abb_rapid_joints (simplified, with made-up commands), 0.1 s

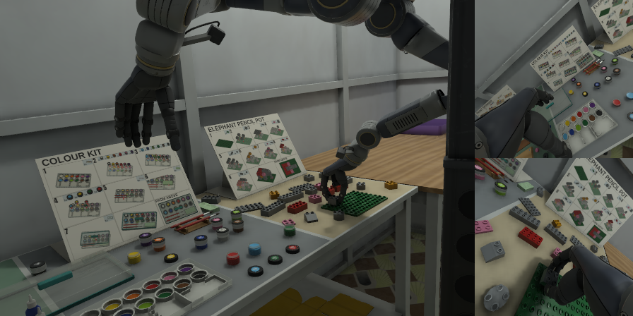R joints 9 -45 -3 109 -17 -28 24, 248 -224 35, 1 1 -100, 95 -32 1, 26, tips 14 26 124, 23 66 126, 6 67 125, -10 43 56, -22 42 51. L joints -2 102 101 113 -68 -98 -128, 363 400 331, 0 0 -100, -95 30 0, 96, tips 15 12 123, 21 -106 124, 4 -106 125, -13 -107 122, -28 -104 102. Torso joints 731. Base. Camera -95 856 422, 53 -82 -21, -85 -52 -9
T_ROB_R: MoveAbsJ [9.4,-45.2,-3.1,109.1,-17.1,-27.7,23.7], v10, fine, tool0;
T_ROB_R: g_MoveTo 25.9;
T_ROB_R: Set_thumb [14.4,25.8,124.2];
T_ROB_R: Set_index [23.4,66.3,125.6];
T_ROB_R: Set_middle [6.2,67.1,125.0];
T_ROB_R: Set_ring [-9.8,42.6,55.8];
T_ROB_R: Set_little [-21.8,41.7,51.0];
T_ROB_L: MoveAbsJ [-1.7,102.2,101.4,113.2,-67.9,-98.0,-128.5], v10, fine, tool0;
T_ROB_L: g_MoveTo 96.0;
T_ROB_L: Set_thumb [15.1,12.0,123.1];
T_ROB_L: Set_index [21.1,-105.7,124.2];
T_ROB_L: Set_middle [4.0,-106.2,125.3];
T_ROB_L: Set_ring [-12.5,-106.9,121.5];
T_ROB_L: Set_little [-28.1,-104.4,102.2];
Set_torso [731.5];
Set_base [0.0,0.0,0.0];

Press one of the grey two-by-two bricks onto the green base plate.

T_ROB_R: MoveAbsJ [9.8,-45.2,-3.2,108.6,-17.4,-27.2,23.9], v20, fine, tool0;
T_ROB_R: g_MoveTo 10.7;
T_ROB_R: Set_thumb [17.4,49.8,117.2];
T_ROB_R: Set_index [22.0,53.1,121.8];
T_ROB_R: Set_middle [6.0,55.6,120.5];
T_ROB_R: Set_ring [-9.9,42.1,56.1];
T_ROB_R: Set_little [-21.2,41.0,51.2];
T_ROB_L: Set_thumb [15.0,12.0,123.1];
Set_base [0.1,0.1,0.0];
